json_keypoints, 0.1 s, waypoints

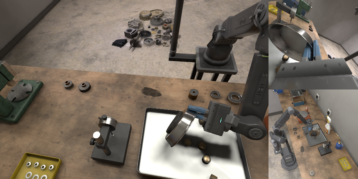R 417 -158 148, -20 -98 2, -72 16 67, 6. Camera 720 -260 628, -60 -17 -78, -18 98 -8
{"arm": {"points": [440.3, -40.6, 146.0, 426.2, -160.4, 139.6, 407.3, -156.2, 157.2]}}

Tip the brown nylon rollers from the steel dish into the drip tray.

{"arm": {"points": [440.8, -40.2, 147.7, 424.5, -159.4, 142.9, 409.8, -156.2, 156.3]}}
